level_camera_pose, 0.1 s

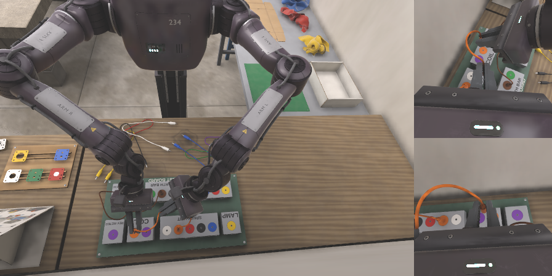R -156 714 82, 6 69 -72, -100 0 -8, 11. L -69 664 125, -64 71 -28, -40 0 92, 2. Base. Camera 1722, 8 87 49, 100 -9 0
R461679270506569428400500492011 L483666281436571472460500592002 B500500500

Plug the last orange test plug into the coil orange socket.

R457683269505571429400500492000 L483680282439571465450500586000
